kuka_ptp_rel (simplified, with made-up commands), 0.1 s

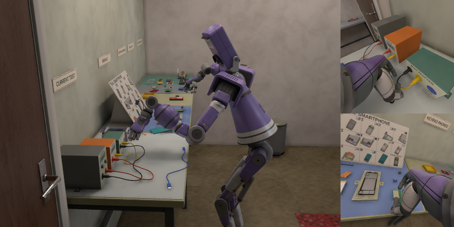R joints 128 91 -98 131 -105 60 -122, 428 -284 1083, 4 29 -96, 99 -13 0, 15, tips 17 25 107, 17 68 108, 6 43 74, -10 40 66. L joints 44 44 14 102 15 -108 81, 480 515 1014, 35 -14 -93, -1 -99 15, 12, tips 17 -28 107, 17 -66 107, 6 -44 74, -10 -40 66. Torso joints 462. Base. Camera -331 1984 1667, 36 -89 -29, -93 -37 -2

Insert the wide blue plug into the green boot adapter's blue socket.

R: PTP_REL {A1 -0.76, A2 -3.59, A3 -0.23, A4 1.88, A5 -3.10, A6 0.72, A7 5.62}
R: GRIP(15.2)
L: PTP_REL {A1 -1.46, A2 0.48, A3 1.18, A4 1.96, A5 2.26, A6 0.74, A7 -2.26}
L: GRIP(11.9)
